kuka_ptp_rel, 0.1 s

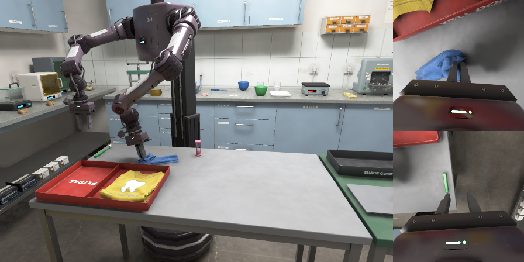R joints 72 30 -101 84 -68 -14 113, 468 -133 152, 0 0 -100, 51 -86 0, 40. L joints 51 21 -103 75 -70 -36 159, 345 156 20, -5 28 -96, 18 -94 -29, 6. Torso joints 930. Base. Camera 975 1064 509, -71 -63 -32, -66 75 -2

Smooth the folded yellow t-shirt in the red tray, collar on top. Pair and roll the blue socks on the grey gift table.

L: GRIP(7.3)
